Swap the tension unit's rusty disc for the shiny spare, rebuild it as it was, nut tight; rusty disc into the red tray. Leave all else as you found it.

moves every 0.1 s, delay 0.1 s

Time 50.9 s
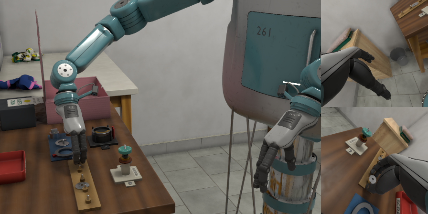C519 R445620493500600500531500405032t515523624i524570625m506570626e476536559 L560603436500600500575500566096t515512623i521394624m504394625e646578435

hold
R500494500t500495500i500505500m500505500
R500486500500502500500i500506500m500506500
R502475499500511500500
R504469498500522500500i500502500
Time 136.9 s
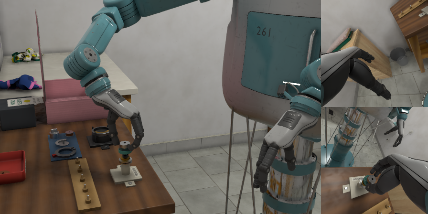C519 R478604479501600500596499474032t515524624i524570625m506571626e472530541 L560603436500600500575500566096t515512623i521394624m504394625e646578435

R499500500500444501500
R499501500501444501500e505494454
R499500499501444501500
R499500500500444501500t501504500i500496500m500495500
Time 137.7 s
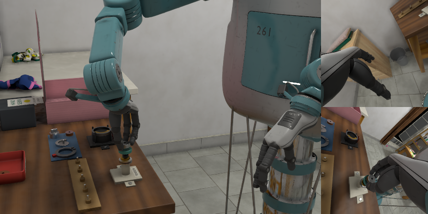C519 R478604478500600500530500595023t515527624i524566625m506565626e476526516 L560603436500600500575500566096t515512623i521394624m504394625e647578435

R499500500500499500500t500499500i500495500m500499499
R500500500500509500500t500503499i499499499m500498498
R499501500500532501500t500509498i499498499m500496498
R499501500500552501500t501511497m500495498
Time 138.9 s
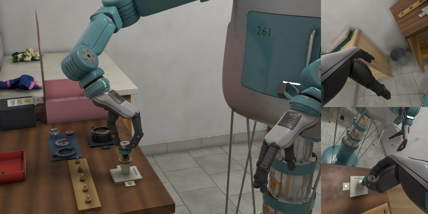C519 R478604479499600501584501446019t515529624i524564625m507564625e472528553 L560603436500600500575500566096t515512623i521394624m504394625e647578435

R501500501499546500500
R501501501499537500500
R501501501500533500500
R501501501500532500500
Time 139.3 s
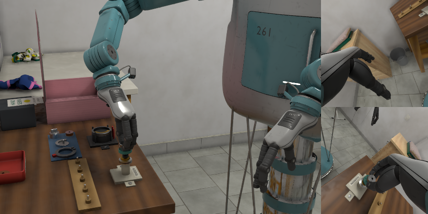C519 R478604479500600501534501406019t516529624i524564625m507564625e474524564 L560603436500600500575500566096t515512623i521394624m504394625e647578435

R501501501500531500500
R502501501500530500500
R502501501500530500500
R502501500500534500500
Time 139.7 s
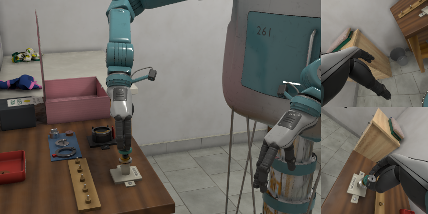C519 R478604479500600501491501400019t515529624i524564625m507564625e476526568 L560603436500600500575500566096t515512623i521394624m504394625e647578435

R501501500500542500500
R501501500500548500500
R501501500500554501500
R501501499500559501500e504535464
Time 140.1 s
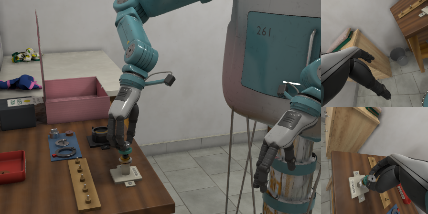C519 R478604479501600501434501425019t516529624i524564625m507564625e479537565 L560603436500600500575500566096t515512623i521394624m504394625e647578435

R501500499500562501500
R501500499500558501500t500507498i500496499m500495498
R501500500501537500500t500503500i500499500m500499500
R501500500501515500500t501500500i500501500m500501500
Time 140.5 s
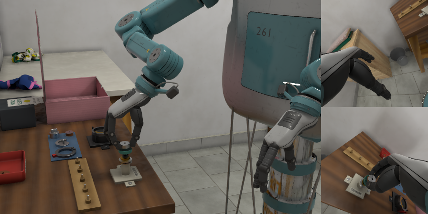C519 R478604478500600499400500497020t515529624i524563625m507564625e482550549 L560603436500600500575500566096t515512623i521394624m504394625e646578435

Rt501499500i500502500m500501500
Rt501499500i500503500m500502500
Rt501498500i500503500m500502500
Rt501496500i500505500m500506500
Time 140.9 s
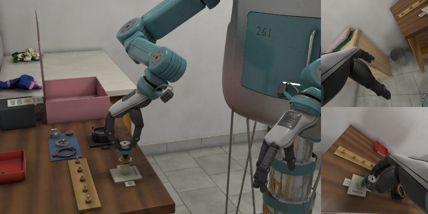C519 R478604479500600500400500504024t515527625i524567625m507566626e482551547 L560603436500600500575500566096t515512623i521394624m504394625e646578435

Rt500496500
Ri500502500m500503500
hold
R500500500500485500500e494489511
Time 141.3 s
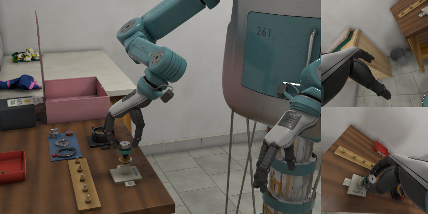C519 R478604479500600500400500503032t515523625i524570625m507571626e482551547 L560603436500600500575500566096t515512623i521394624m504394625e646578435

R500500500500461500500
R500500501500444500500
R500500501500439499500
R501499501500441499500e495463537
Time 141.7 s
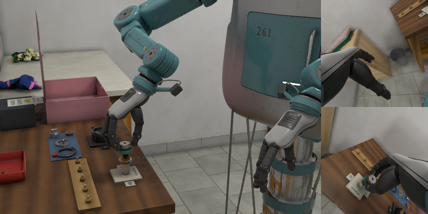C519 R478604479500600501421501439032t515523625i524570625m507571626e479539563 L560603436500600500575500566096t515512623i521394624m504394625e646578435

R500500501499446499500
R500500501499451499500
R499499500499460499500e493477502
R499499499499467500500
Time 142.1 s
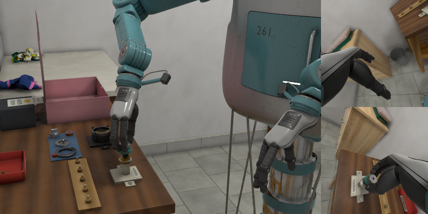C519 R478604479500600501480501402032t515523625i524570625m507571626e476527569 L560603436500600500575500566096t515512623i521394624m504394625e647578435

R499499500500471500500
R499500500500471500500
R499500500500471499500
R499500500500470499500
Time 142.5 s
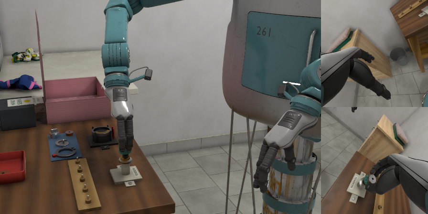C519 R478604479500600501522501402032t515523625i524570625m507571626e474522565 L560603436500600500575500566096t515512623i521394624m504394625e647578435

R501500500500470500500
R501500500500469500500
R501500500500459500500
R500500499500447499500
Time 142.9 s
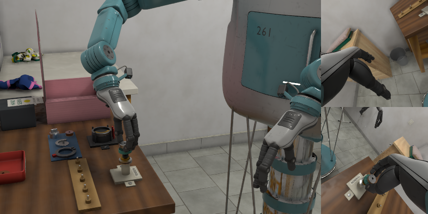C519 R478604479499600501566501425032t515523625i524570625m507571626e472525557 L560603436500600500575500566096t515512623i521394624m504394625e647578435

R500500499500441499500
R500500499500439500500
R500500499500438500500e502502444
R500500499500438500500
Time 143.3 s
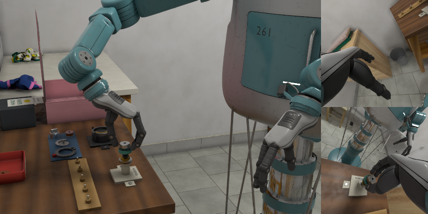C519 R478604479501600500600499502032t515523625i524570625m507571626e472529536 L560603436500600500575500566096t515512623i521394624m504394625e646578435

R499500500500439501500
R499500500500439502500t500503500i500498500m500497500e508495460
R499500500501438502500t500506500i500495500m500494500
R499500499501440501500e506490474
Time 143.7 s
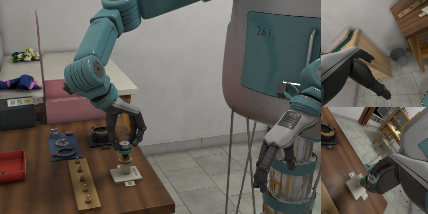C519 R478604478501600500561500579028t515525625i524568625m507568626e475528519 L560603436500600500575500566096t515512623i521394624m504394625e646578435

R500500500501459501500t500505500i500495500m500494500
R500500500500482501500t500505500i500495500m500494500
Rt500503499i500498500m500498499
R499500500500502500500t500507498i499497499m500497498
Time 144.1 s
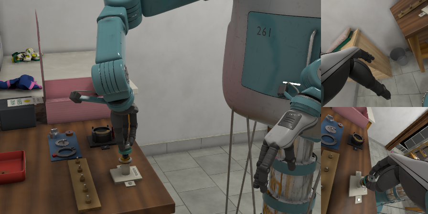C519 R478604478500600500528500596021t516528625i524564626m507564626e476526516 L560603436500600500575500566096t515512623i521394624m504394625e646578435

R499500500500521500500t500512496i499496498m500495497
R499501500500544500500
R500500501500557500500t501512497i499494499m499493498e494505522
R500500501500560500500t502511497
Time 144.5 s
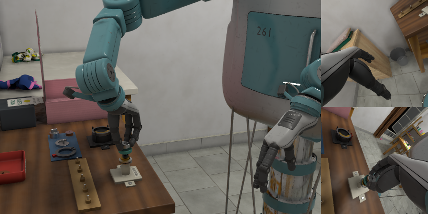C519 R478604478500600500572500569020t514530624i524564625m507564625e475528521 L560603436500600500575500566096t515512623i521394624m504394625e646578435

R500500501500561500500
R500500501500561500500i499495498
R500500501500561500500e495498553
R500500501499561500500
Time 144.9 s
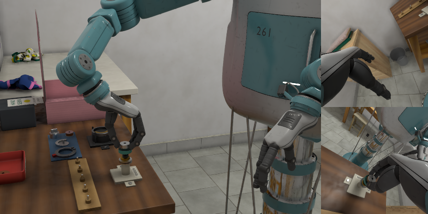C519 R478604479500600501599500487019t515529624i524564625m506563626e472529539 L560603436500600500575500566096t515512623i521394624m504394625e646578435

R501500501499561500500
R501500501500560500500e504489551
R501500500500551500500
R501500500499540501500
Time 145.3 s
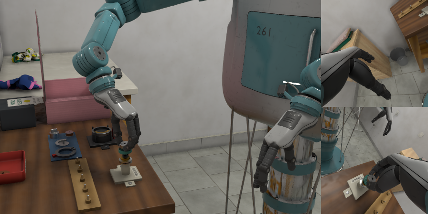C519 R478604479500600501557501418019t515530624i524564625m506563626e473525559 L560603436500600500575500566096t515512623i521394624m504394625e647578435

R501500501499533501500
R501500501499531500500
R501500500500530499500
R502500500500530499500
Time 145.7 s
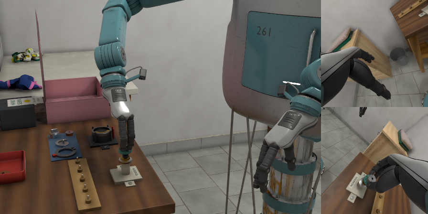C519 R478604479500600501513501401019t515530624i524564625m506563626e474523566 L560603436500600500575500566096t515512623i521394624m504394625e647578435

R502500500500530500500
R501500500500530500500
R501501500500536500500
R501500499500544500500
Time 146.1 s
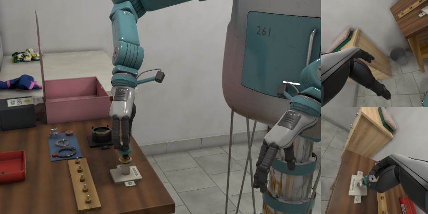C519 R478604479500600501468501405019t515530624i524564625m506564626e477529569 L560603436500600500575500566096t515512623i521394624m504394625e647578435

R501500499500550500500
R501500499500556501500
R501500499500560501500e504535459
R500500499500562500500
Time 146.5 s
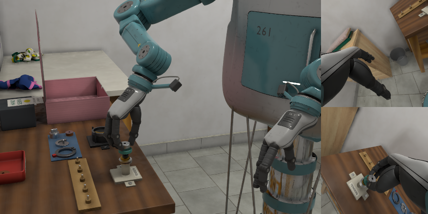C519 R478604479500600500410500456019t515530624i524564625m506564626e479542559 L560603436500600500575500566096t515512623i521394624m504394625e646578435

R500500499501553500500t502507498i499497499m500496498
R501500499501530500500t500502500i500499500m500499500
R501500499501511500500t501500500i500501500m500501500
R501500500501502500500t500499500i500502500m500502500
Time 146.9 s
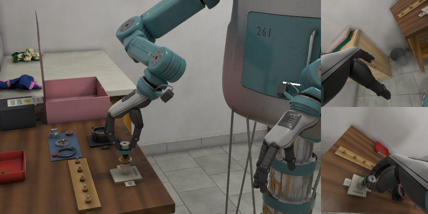C519 R478604478500600499400500504021t514528624i524564625m506564626e482550548 L560603436500600500575500566096t515512623i521394624m504394625e646578435

Rt501499500i500503500m500502500
Rt500498500i500503500m500503500
Rt501496500i500505500m500506500
Ri500503500m500505499
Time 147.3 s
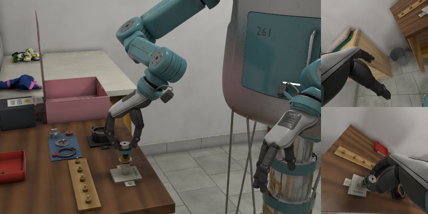C519 R478604478500600500400500504027t514526624i524568625m506568626e482550547 L560603436500600500575500566096t515512623i521394624m504394625e646578435

hold
R500500500500496500500m501500499
R500500500500478500500
R499500501500458500500e490474534
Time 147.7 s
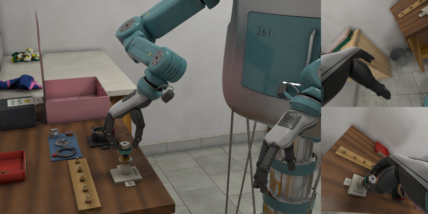C519 R478604478500600500400500491032t515524624i524570625m506571625e481548550 L560603436500600500575500566096t515512623i521394624m504394625e646578435

R500499501500447500500
R500499501500444499500
R501500501500443499500
R500500501500445499500e495468523
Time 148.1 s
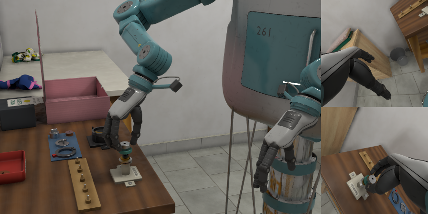C519 R478605479500600502436501423032t515524624i524570625m507571625e478535566 L560603436500600500575500566096t515512623i521394624m504394625e647578435

R500499500499453499500
R499499500499461499500e493476501
R499500500499465499500
R499499500499468500500
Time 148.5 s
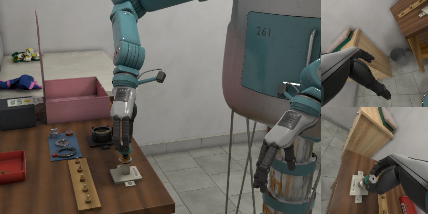C519 R478604479500600501493501400032t515524624i524570625m507571625e475525568 L560603436500600500575500566096t515512623i521394624m504394625e646578435

R499500500500470500500
R499500500500471500500
R500500499500470500500
R500500500500463500500e499514485
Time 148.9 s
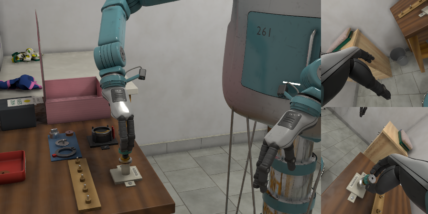C519 R478604479499600501535501406032t515524624i524570625m507571625e473522563 L560603436500600500575500566096t515512623i521394624m504394625e646578435

R501499500500455499500
R501499500500450499500
R501500499500447499500
R500500499500445500500
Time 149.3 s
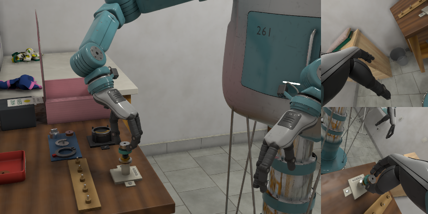C519 R478604479500600501587500451032t515524624i524570625m507570625e472528550 L560603436500600500575500566096t515512623i521394624m504394625e647578435

R500500499500444500500e500503448
R500500499500444500500
R500500500500444501500
R499500500500444501500e506493456
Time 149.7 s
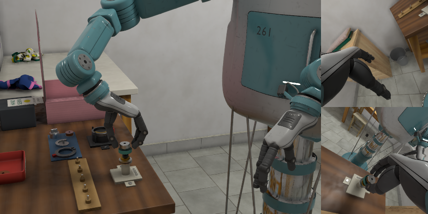C519 R478604479501600499596499529032t515524624i524570625m507570625e473530530 L560603436500600500575500566096t515512623i521394624m504394625e647578435

R499500500501444501500t500501500
R499500500501444501500t500505500i500496500m500496500
R500501500500444501500e505492478
R499500500500458501500t500505500i500496500m500496500
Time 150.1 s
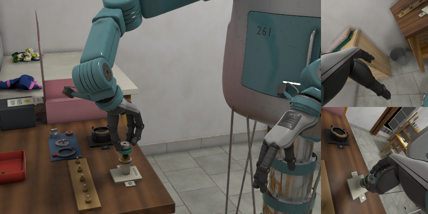C519 R478604478500600500544500590026t515527624i524567625m507568625e476526517 L560603436500600500575500566096t515512623i521394624m504394625e647578435

R500500500500480500500t500504500i500496500m500496500
Rt500499500i500496500m500496500
Ri500501500m500496500
R500500500500516501500t500504499i500499500m499500500
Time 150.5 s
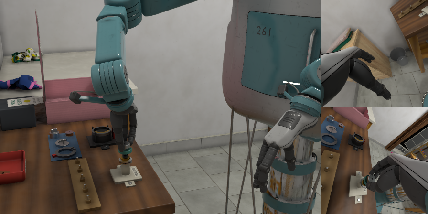C519 R478604479501600500527500596023t515526625i524565625m507564625e476525515 L560603436500600500575500566096t515512623i521394624m504394625e647578435

R500501500500540501500t500510498i499498499m500499499
R499501500500556500500t501512497i499495499m500497498e495506520
R499500501500561500500t501509498i499496499
R500500501500561500500t502509498
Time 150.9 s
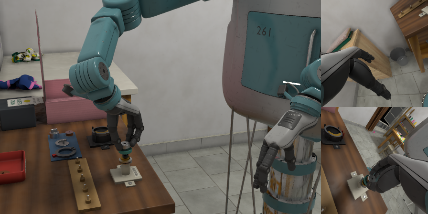C519 R478604478500600500583500556020t514530624i524565625m507565625e474528523 L560603436500600500575500566096t515512623i521394624m504394625e647578435

R500500501500561500500t502510498i499495499m499496499e492502547
R500500501500562500500
R501500501500562500500e497496557
R501500501499561500500t503510497
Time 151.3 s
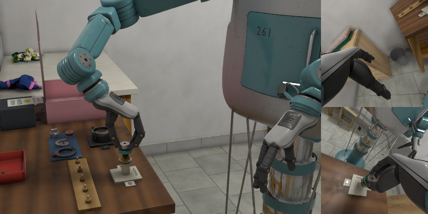C519 R478604479499600501595501470020t514530624i523565625m506564625e471528544 L560603436500600500575500566096t515512623i521394624m504394625e646578435

R501501501499561500500e503489552
R501500501499554500500
R501500501499542500500
R501500501499533500500e502488517
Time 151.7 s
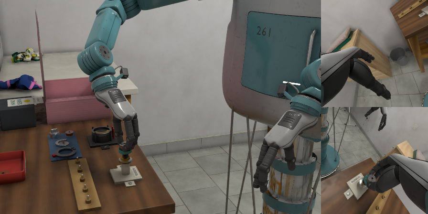C519 R478604479500600501548501412019t515530624i523565626m506564625e473524561 L560603436500600500575500566096t515512623i521394624m504394625e647578435

R501500500500530500500
R502501500500529500500e503498512
R502500500499529500500
R502500500499529500500
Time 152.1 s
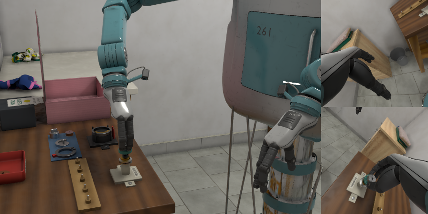C519 R478604479500600501507501400020t515530624i523565626m506564625e474522566 L560603436500600500575500566096t515512623i521394624m504394625e647578435

R502500500500529500500
R502501500500532500500
R501501499500540500500
R501500499500547500500
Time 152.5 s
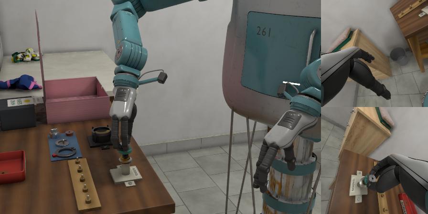C519 R478605479500600501460501408019t515530624i523565625m506564625e477529568 L560603436500600500575500566096t515512623i521394624m504394625e646578435

R501500499500553500500
R500500499500558500500e503532465
R500500499500561501500
R500500499501560501500t502508498
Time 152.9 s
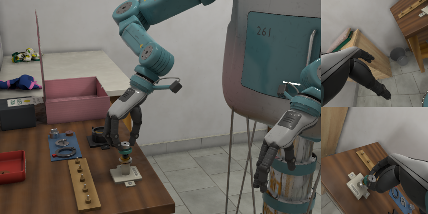C519 R478604479501600500406501466020t515530624i523564625m506564625e479542556 L560603436500600500575500566096t515512623i521394624m504394625e646578435

R501500499501542501500t501504499i500498499m500499499
R501500499501520500500t500501500i500501500m500501500
Rt500499500i500502500m500502500
Rt501498500i500502500m500502500
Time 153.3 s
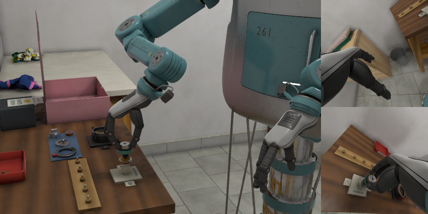C519 R478604478500600500400500504022t514529624i524566625m506566625e481549547 L560603436500600500575500566096t515512623i521394624m504394625e646578435

Rt501498500i500503500m500502500
Rt501496500i500504500m500504500
Rt500497500m500503500
R500500501500497500500e498496501
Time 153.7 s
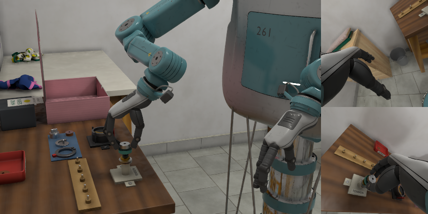C519 R478604478500600500400500504029t515525624i524570625m506569625e481549547 L560603436500600500575500566096t515512623i521394624m504394625e646578435

R499500501500480500500t500498500e493486516
R499500501500459500500
R500500502500447500500m501500500
R500500501500444500500e494467542
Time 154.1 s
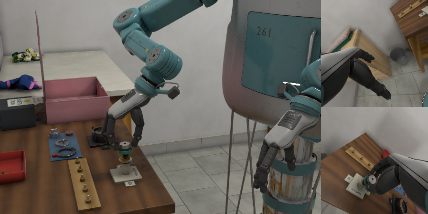C519 R478605479500600501410500456031t515524624i524570625m506570625e478541558 L560603436500600500575500566096t515512623i521394624m504394625e646578435

R501500501500443500500
R501500501500444499500
R500499501499452499500
R499499500499461499500e493475501
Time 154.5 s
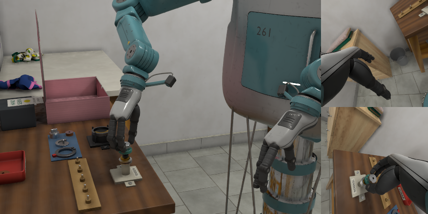C519 R478605479499600501466501406032t515523624i524570625m507570625e477529569 L560603436500600500575500566096t515512623i521394624m504394625e646578435

R499500500499465499500
R499499499500468499500
R499499499500471500500
R499499500500473500500
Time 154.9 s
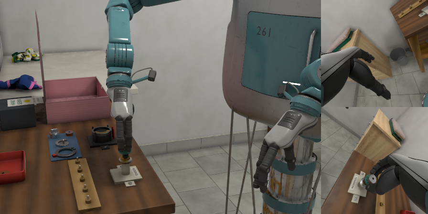C519 R478605479500600501513501401032t515523624i524570625m507570625e473520565 L560603436500600500575500566096t515512623i521394624m504394625e647578435

R499500500500473500500
R500500500500468500500e500515490
R501500500500459500500e501524485
R501500500500452499500
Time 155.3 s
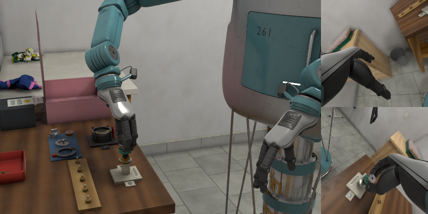C519 R478605479499600501557501418032t515523624i524570625m507570625e473525560 L560603436500600500575500566096t515512623i521394624m504394625e646578435

R501500499500448499500
R500500499500446500500
R500500499500444500500e499504449
R500500499500444500500
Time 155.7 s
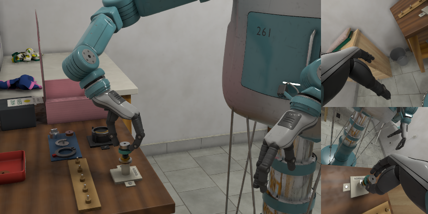C519 R478604479500600500598500481032t515523624i524570625m507570625e472529542 L560603436500600500575500566096t515512623i521394624m504394625e646578435

R499500500501444501500
R499500500501444501500e506496455
R499500500501444501500e506490459
R499500500501444502500t500503500i500496500m500497500
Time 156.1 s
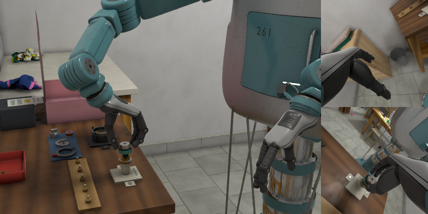C519 R478604479501600500581499558032t515523624i524570625m507570625e474528523 L560603436500600500575500566096t515512623i521394624m504394625e646578435

R499500500500444501500t500504500i500495500m500496500
R499500500500451500500t500504500i500495500m500496500e504492483
R500500500500471500500t500504500i500495500m500495500
Rt500499500i500495500m500496500
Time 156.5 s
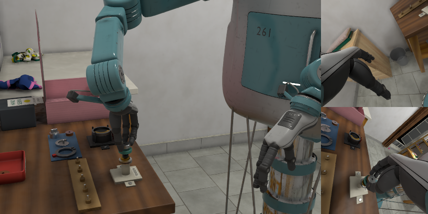C519 R478604479500600500528500596023t515527624i524565626m507566625e476525516 L560603436500600500575500566096t515512623i521394624m504394625e646578435

Ri500499500m500498500
R500501500500508501500t500504499i500498499
R500501500500530501500t501509498i500497499m500498499
R500501500500551500500t501512497i499495498m499496498
